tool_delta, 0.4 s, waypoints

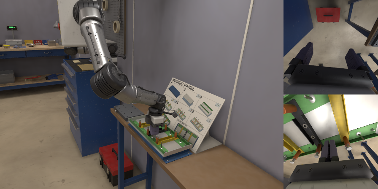R 83 550 926, 0 100 0, 32 0 -95, 3. L -222 415 1669, 0 100 0, 31 0 -95, 94. Base. Camera 625, 1 35 94, 100 -3 0

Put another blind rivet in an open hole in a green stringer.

R500500505500500500497 L500500500 B500500500
